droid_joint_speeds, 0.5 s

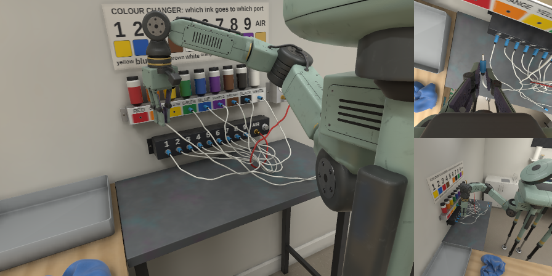R joints 26 114 -69 92 109 -104 56, 684 217 245, 14 5 -99, 29 -96 -1, 12. Torso joints 583. Base. Camera -10 360 416, 88 -35 -33, -40 -91 -8

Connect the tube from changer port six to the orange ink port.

[-0.12, 0.05, -0.21, -0.36, -0.09, 0.01, 0.21, 1.00, -0.001, 0.000, 0.000, 0.000]
